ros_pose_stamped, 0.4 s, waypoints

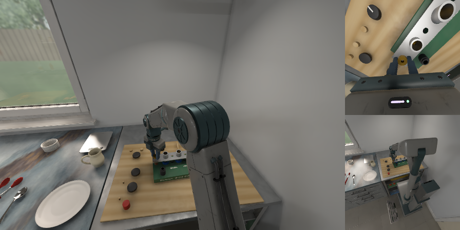R 535 155 1006, 0 0 -100, -72 -70 0, 25. Base. Camera 13 137 1539, 87 -13 -48, -14 -99 0
pose: {position: {x: 0.5345, y: 0.1552, z: 1.0057}, orientation: {x: -0.921, y: 0.390, z: -0.002, w: 0.001}}
gripper: {position: 0.0251}
base: {forward: 0.0000, left: 0.0000, turn_left: 0.000}

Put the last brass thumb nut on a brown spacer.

pose: {position: {x: 0.5346, y: 0.1553, z: 1.0035}, orientation: {x: -0.621, y: 0.784, z: -0.001, w: 0.004}}
gripper: {position: 0.0153}
